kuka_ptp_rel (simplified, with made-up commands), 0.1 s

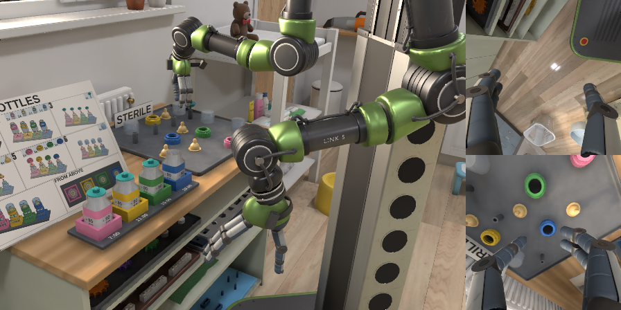R joints 43 -9 107 -22 -65 -143, 335 -503 145, 0 1 -100, -25 97 1, 53, tips 0 -36 145, 12 34 147, -12 34 147. L joints 0 -29 107 0 -100 0, 258 219 48, 30 0 -95, -95 0 -30, 126, tips 0 75 145, 12 -74 147, -12 -74 147. Torso joints 713. Base. Camera 429 911 592, -18 -89 -41, -98 17 5

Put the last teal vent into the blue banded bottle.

R: PTP_REL {A1 2.78, A2 2.34, A3 -2.46, A4 1.07, A5 0.42, A6 -2.16}
R: GRIP(53.6)
